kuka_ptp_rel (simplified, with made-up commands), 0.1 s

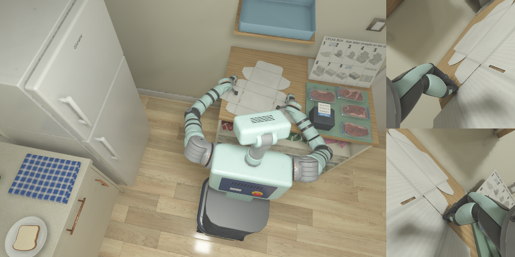R joints 36 41 -33 95 32 -75 75, 598 -249 892, 26 -3 -97, 96 -14 26, 0, tips 11 46 100, 17 35 103, 2 40 104. L joints 56 26 -43 64 43 -50 41, 680 103 892, 25 -8 -97, -92 29 -26, 0, tips 11 -41 102, 17 -37 104, 3 -40 104. Torso joints 281. Base. Camera -345 170 2250, 43 9 -90, 18 -98 -1

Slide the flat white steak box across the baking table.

R: PTP_REL {A1 -0.56, A2 -0.14, A3 -0.31, A4 1.55, A5 -0.12, A6 -0.22, A7 -0.14}
R: SET_index({index_x 0.1, index_y 0.1, index_z -0.9})
L: PTP_REL {A1 -2.57, A2 1.82, A3 0.91, A4 4.87, A5 -1.16, A6 -2.52, A7 2.79}
L: GRIP(0.6)
L: SET_thumb({thumb_x -1.0, thumb_y 4.1, thumb_z 3.0})
L: SET_index({index_x 1.1, index_y -3.0, index_z 2.0})
L: SET_middle({middle_x 0.0, middle_y -2.0, middle_z 1.0})
